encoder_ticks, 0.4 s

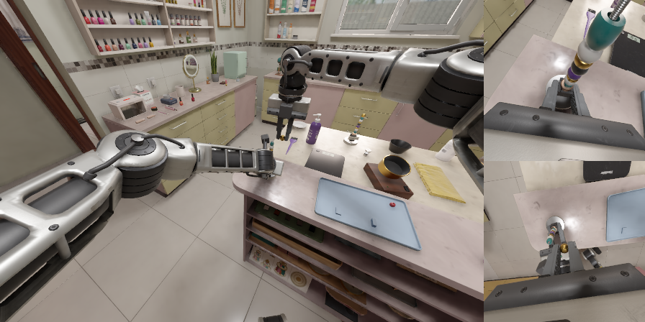R joints 105 26 -105 62 -74 90 -116, 565 -192 924, -1 0 -100, -50 -87 0, 16. L joints 85 -13 -118 56 -126 39 -107, 584 -166 769, 64 -32 -70, -45 -90 0, 23. Torso joints 310. Base. Camera 125 -9 1194, 77 -8 -64, -11 -99 0
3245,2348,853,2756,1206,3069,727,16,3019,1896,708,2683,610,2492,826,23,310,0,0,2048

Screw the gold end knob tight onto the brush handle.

3228,2268,862,2644,1206,3076,684,12,3019,1898,709,2684,611,2491,826,18,310,0,0,2048
